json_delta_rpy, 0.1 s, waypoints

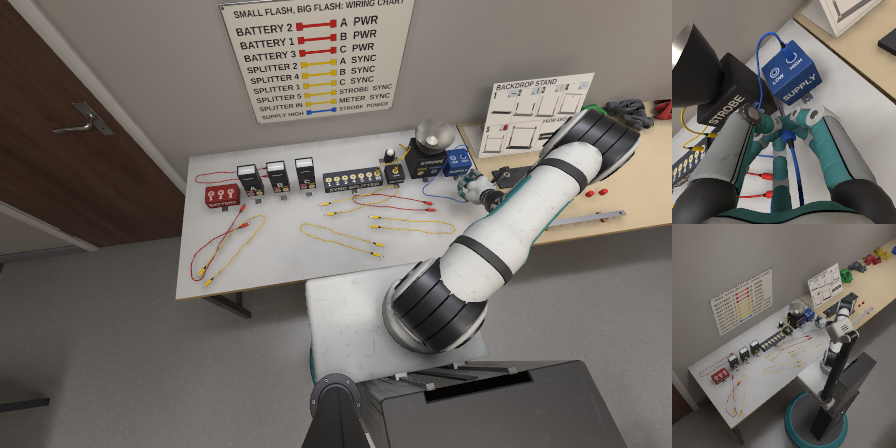R 535 -417 869, 84 -5 -54, -54 6 -84, 8, tips 0 -7 140, 9 -3 140, 13 7 142, -13 7 142, -9 -3 141. Base. Camera 3 173 1741, 44 -7 -90, -17 -99 0

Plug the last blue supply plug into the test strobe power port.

{"arm": {"position": {"x": 18.1, "y": 47.7, "z": -20.0}, "rotation": {"roll": -0.5, "pitch": -7.7, "yaw": 2.5}, "grip": 0.10, "thumb": {"thumb_x": 0.0, "thumb_y": 15.2, "thumb_z": -11.9}, "index": {"index_x": -26.9, "index_y": 8.8, "index_z": -23.4}, "middle": {"middle_x": -24.0, "middle_y": -23.0, "middle_z": -28.1}, "ring": {"ring_x": 24.1, "ring_y": -22.3, "ring_z": -26.8}, "little": {"little_x": 27.9, "little_y": 9.0, "little_z": -25.1}}, "base": {"forward": 0.2, "left": 0.4, "turn_left": 0.0}}
